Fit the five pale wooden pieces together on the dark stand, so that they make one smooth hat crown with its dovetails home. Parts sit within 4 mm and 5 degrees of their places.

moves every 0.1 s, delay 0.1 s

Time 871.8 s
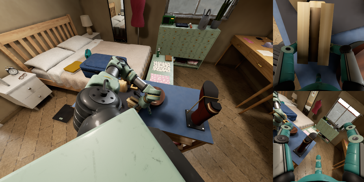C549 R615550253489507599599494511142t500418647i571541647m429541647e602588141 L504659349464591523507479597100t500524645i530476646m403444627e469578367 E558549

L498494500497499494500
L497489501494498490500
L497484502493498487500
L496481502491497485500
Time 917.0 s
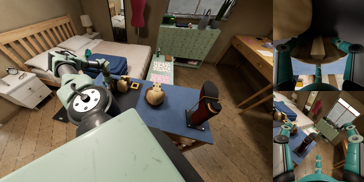C549 R615550253489507599599494511142t500418647i571541647m429541647e603588141 L440656398500600500520500402085t500551647i544475647m457475646e412559345 E558549

hold
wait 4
Lt500496500i497502500m506504500
Lm511507502
Lm511507502
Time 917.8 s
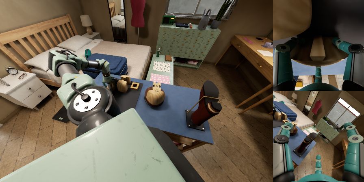C549 R615550253489507599599494511142t500418647i571541647m429541647e603587141 L439657398500600500521500402084t500550647i544475647m457475646e412559346 E558549

Lt500498500i498501500m518510496
Lt500498500m518510495
Lt500499500m518510494
Li498500500m517510493
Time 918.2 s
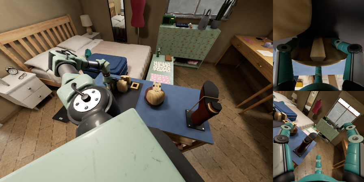C549 R615550253489507599599494511142t500418647i571541647m429541647e603587141 L439657398500600500521500402068t500547647i542476647m474485645e412559346 E558549

Li496499499m517510492
Lt500497499i493498499m516510492
Lt500496499i490496499m516510492
Lt500495499i487494499
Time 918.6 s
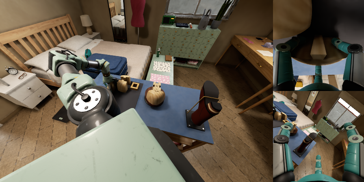C549 R615550253489507599599494511142t500418647i571541647m429541647e603587141 L439657398500600500521500402067t500548647i544478646m477486645e412559346 E558549

Lt500494499i484493499m516510492
hold
L500496499
L500486499
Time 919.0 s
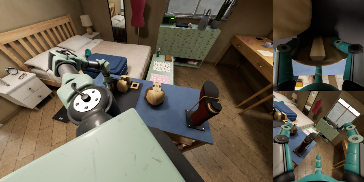C549 R615550253489507599599494511142t500418647i571541647m429541647e603587141 L439657398500600500521500402066t500547646i540475647m474486645e412559346 E558549

L500473499
L499455499
L502442498500497500500
L510436498500485500500e489488489
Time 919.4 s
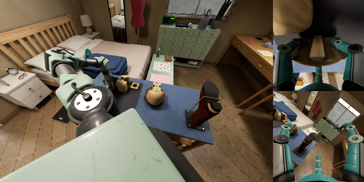C549 R615550253489507599599494511142t500418647i571541647m429541647e603587141 L439649398500600500521500402066t500547646i539475647m474486645e410557343 E558549

L522439497499470500500e496492496
L533453497499455499500e504497505
L540468497499445499500e510502510
L544481497499440499500e514506514
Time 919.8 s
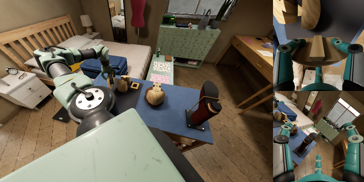C549 R615550253489507599599494511142t500418647i571541647m429541647e603588141 L446629398501600500549499413066t500547646i539475647m474486645e407554341 E558549

L545486497498438499500
L544488496498438499500
L544488495498438499500
L544488495498438499500e521504517
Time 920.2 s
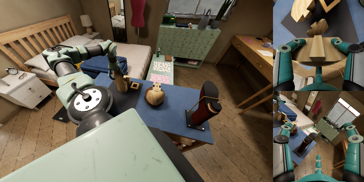C549 R615550253489507599599494511142t500418647i571541647m429541647e603588141 L461624397502600499595497469066t500547646i539475647m474486645e412555346 E558549

L545488495497438499500
L544489496497438499500
L544489496496438499500
L544489496496438499500
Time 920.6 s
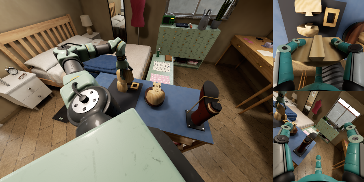C549 R615550253489507599599494511142t500418647i571541647m429541647e603588141 L477621396504600498590497543066t500547646i539474647m474486645e420556352 E558549

L544488496496438499500
L544488495496438500500
L544488495495438500500
L544489495495438500500
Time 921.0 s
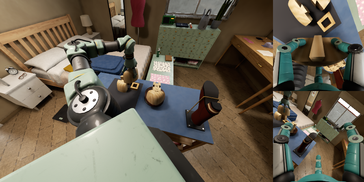C549 R615550253489507599599494511142t500418647i571541647m429541647e603587141 L493617395507600498535500593066t500547646i539474647m474486645e429553359 E558549

L545489496494438500500
L545489496494438500500e536492514
L544489496494438500500e536492513
L544488496494438500500e537490512
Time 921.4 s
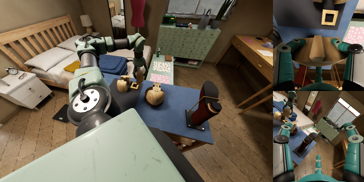C549 R615550253489507599599494511142t500418647i571541647m429541647e603588141 L509614393509600496461507592066t500547646i539475647m474486645e441551364 E558549

L544488496493438500500
L544488496493438500500
L543488496493439501500
L540490495493442501500
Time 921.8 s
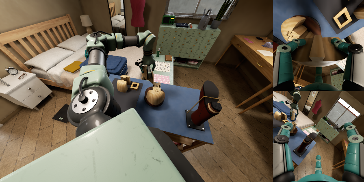C549 R615550253489507599599494511142t500418647i571541647m429541647e602587141 L525611393511599496409512539066t500547646i539475647m474486645e453548368 E558549

L536492496494448501500
L528497496495460500500
L519503497496472500500
L510508498498484499500
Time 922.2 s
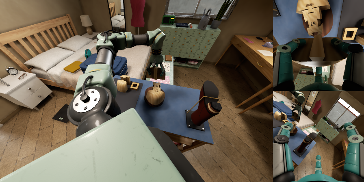C549 R615550253489507599599494511142t500418647i571541647m429541647e602587141 L538609391512599496404511476066t500547646i539474647m474486645e464548370 E558549

L504511499
L500510499
L499507499500500500500
hold
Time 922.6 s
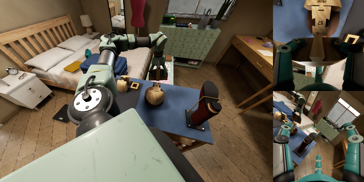C549 R615550253489507599599494511142t500418647i571541647m429541647e602587141 L541613391514599496408511462066t500547646i539475647m474486645e466550370 E558549

hold
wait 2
L499498499
L499499498501501500500
L499499498501503500500
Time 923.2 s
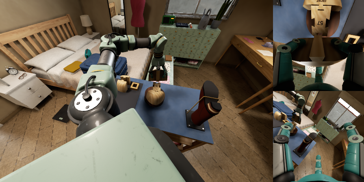C549 R615550253489507599599494511142t500418647i571541647m429541647e602587141 L541614391513599495408511462066t500547646i539475647m474486645e467550370 E558549

L499499497502504499500
L499499498502504499500
L499499498502503499500
L499500498501502500500
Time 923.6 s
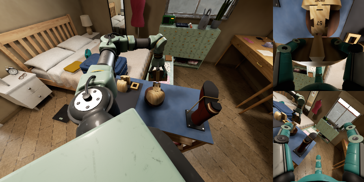C549 R615550253489507599599494511142t500418647i571541647m429541647e602587141 L541614391514599497407512466066t500547646i539475647m474486645e466551370 E558549

L499501498
L499502498
L500502499
L499501499
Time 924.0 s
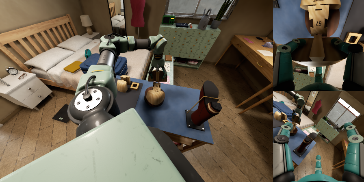C549 R615550253489507599599494511142t500418647i571541647m429541647e602587141 L541616391514599497406512468066t500547646i539475647m474486645e466551370 E558549

L498501499
L497501499
L498501499501500501500
L499501498501500502500
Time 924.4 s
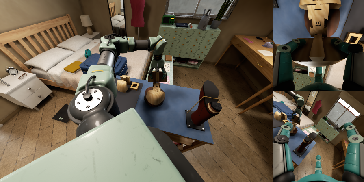C549 R615550253489507599599494511142t500418647i571541647m429541647e602587141 L541617391514599497406512468066t500547646i539475647m474486645e466552370 E558549

L501501498501501505500
L503501498501500506500
L504502498501500507500
L504503497502500507500
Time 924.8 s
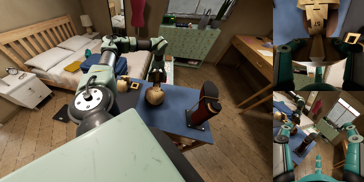C549 R615550253489507599599494511142t500418647i571541647m429541647e602587141 L541618391509600498405508468066t500547646i539474647m474486645e469551370 E558549

L503504497502500507500
L502503498
hold
L499499499500500501500
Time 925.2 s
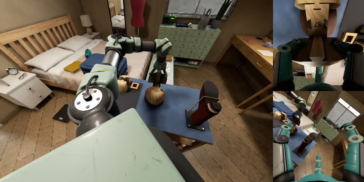C549 R615550253489507599599494511142t500418647i571541647m429541647e602587141 L542620390501600500405501468066t500547646i539474647m474486645e474551370 E558549

hold
hold
hold
L500505499
L500513499
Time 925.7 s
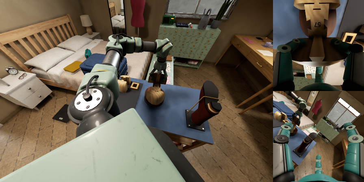C549 R615550253489507599599494511142t500418647i571541647m429541647e602587141 L542620390500600500405500468066t500547646i539474647m474486645e475551370 E558549

L499524499
L499530499
L499534499e507514499
L500534499e509514499
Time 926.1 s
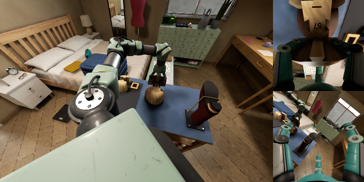C549 R615550253489507599599494511142t500418647i571541647m429541647e602587141 L542628390500600500405500468066t500547646i539474647m474486645e476555370 E558549

L499529498
L499524498
L499516499
L500510499
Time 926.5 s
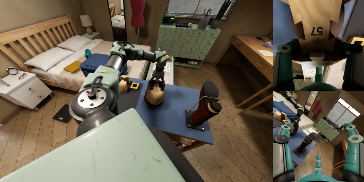C549 R615550253489507599599494511142t500418647i571541647m429541647e602587141 L542640390500600500405500468066t500547646i539474647m474486645e477559370 E558549

hold
L499500499
L499498499
hold
hold
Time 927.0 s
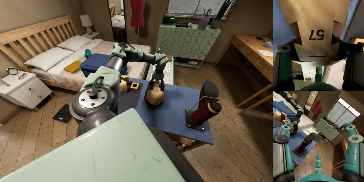C549 R615550253489507599599494511142t500418647i571541647m429541647e602587141 L542643390500600500405500468066t500547646i539474647m474486645e478561370 E558549

L499499499t500500501i501501500m510505496
Lt500501500i500500501m501500500
Lt500501500i501499500m499499500
Lt500502499i501497500m497499500
Lt500504500i502496500m497498500
Lt500508500i507495499m489493500
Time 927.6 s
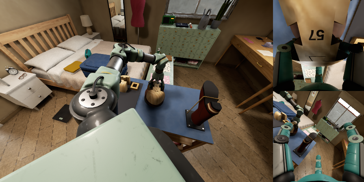C549 R615550253489507599599494511142t500418647i571541647m429541647e602587141 L542643390500600500405500468070t500548646i541475647m471485645e478561370 E558549

Lt500512500i513493499m479487501
Lt500507500i512495499
Lt500502500i505499500
Li498502500m495496500
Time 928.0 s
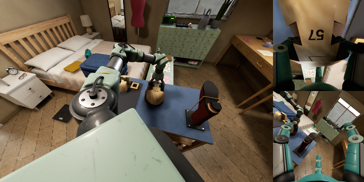C549 R615550253489507599599494511142t500418647i571541647m429541647e602587141 L542643390500600500405500468099t500559646i552469646m455475647e478561370 E558549

hold
L499497498
L499493498i499501500
L499486498
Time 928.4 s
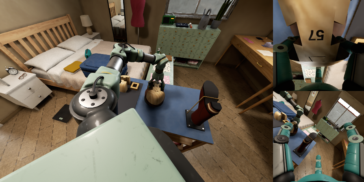C549 R615550253489507599599494511142t500418647i571541647m429541647e602587141 L542643390500600500405500468100t500558646i551470646m450471647e478561370 E558549

L499476499
L500467499
L499461499
L499460499
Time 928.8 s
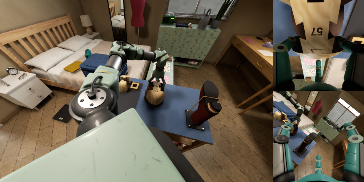C549 R615550253489507599599494511142t500418647i571541647m429541647e602587141 L542636390500600500405500468100t500558646i550471646m450471647e477558370 E558549

L499464499
L500471499
L499480499
L499489499
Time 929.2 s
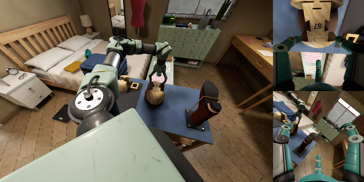C549 R615550253489507599599494511142t500418647i571541647m429541647e602587141 L542624390500600500405500468100t500558646i550471646m450471647e475552371 E558549

hold
hold
hold
hold
L491498504505500498500t500504500i504498500m496498500
